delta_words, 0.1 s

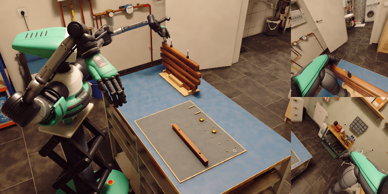R -136 502 724, 0 100 0, 70 0 -71, 96, tips 15 -12 123, 21 106 124, 4 106 125, -13 107 122, -28 104 102. L 117 793 1779, 36 93 -7, -21 0 -98, 96, tips 15 12 123, 21 -106 124, 4 -106 125, -12 -107 122, -29 -105 102. Base. Camera 1096, -3 58 81, 100 5 0

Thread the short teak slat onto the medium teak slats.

L left 14 up 8 near 10 close 18t500484501i500514501m500511500r500510500l501507504
